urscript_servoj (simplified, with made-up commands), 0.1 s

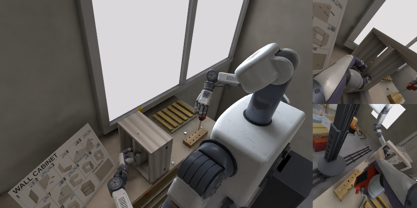R joints 33 69 -44 97 114 -85 -93, 400 -331 187, -5 8 -100, -34 93 10, 36, tips 8 18 123, 21 67 126, 4 70 127, -13 62 122, -27 86 110. L joints -1 32 -20 89 124 -36 -18, 481 118 124, -2 -98 -18, -100 3 -3, 10, tips 19 -34 124, 24 -59 126, 6 -59 125, -10 -43 56, -22 -42 51. Torso joints 919. Base. Camera -71 545 1031, 54 -55 -64, -69 -73 4
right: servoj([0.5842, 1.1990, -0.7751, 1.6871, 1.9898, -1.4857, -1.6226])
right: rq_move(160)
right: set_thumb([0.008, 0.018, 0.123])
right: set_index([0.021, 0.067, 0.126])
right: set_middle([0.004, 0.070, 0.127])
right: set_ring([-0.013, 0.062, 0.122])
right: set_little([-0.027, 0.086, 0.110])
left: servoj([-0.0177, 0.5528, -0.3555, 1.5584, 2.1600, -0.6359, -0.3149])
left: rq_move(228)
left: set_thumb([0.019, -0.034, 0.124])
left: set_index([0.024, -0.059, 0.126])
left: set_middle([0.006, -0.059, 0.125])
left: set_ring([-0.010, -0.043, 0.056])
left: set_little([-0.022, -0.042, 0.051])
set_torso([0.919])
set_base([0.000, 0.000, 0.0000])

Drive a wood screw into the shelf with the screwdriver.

right: servoj([0.5904, 1.2045, -0.7699, 1.6982, 1.9956, -1.4907, -1.6103])
right: rq_move(199)
right: set_thumb([0.009, 0.051, 0.113])
right: set_index([0.020, 0.046, 0.118])
right: set_middle([0.005, 0.056, 0.122])
right: set_ring([-0.012, 0.057, 0.120])
left: servoj([-0.0195, 0.5518, -0.3579, 1.5487, 2.1572, -0.6394, -0.3195])
left: rq_move(255)
left: set_thumb([0.016, -0.058, 0.115])
left: set_index([0.021, -0.043, 0.120])
left: set_middle([0.006, -0.046, 0.118])
set_base([0.000, 0.000, 0.0002])
